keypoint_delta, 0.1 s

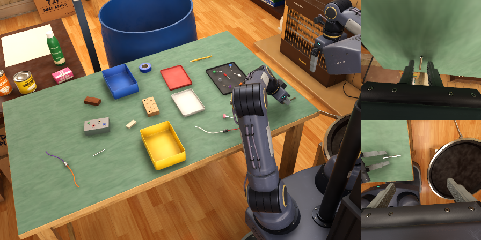R 487 838 1137, 0 100 0, 90 0 44, 110. L 347 994 1118, 54 79 29, -47 0 88, 26. Base. Camera 1017, -6 69 72, 100 9 0

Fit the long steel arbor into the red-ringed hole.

R500500500500500500500500500 L500507500 B500500500
